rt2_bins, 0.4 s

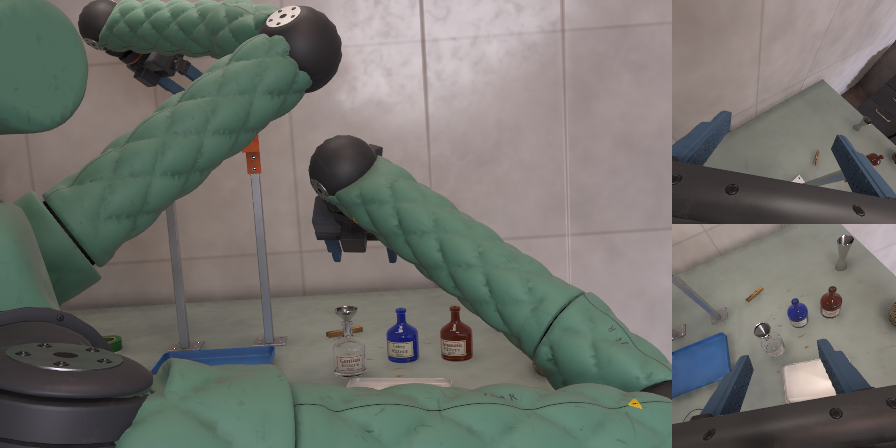R 622 205 224, 47 58 -66, 74 -67 -5, 71. L 585 714 480, 80 13 -58, 16 -99 1, 110. Camera -17 -803 465, 50 85 -16, 85 -52 -7

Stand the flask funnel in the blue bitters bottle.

0 130 180 93 125 120 118 90 128 128 128 128 128 128 0
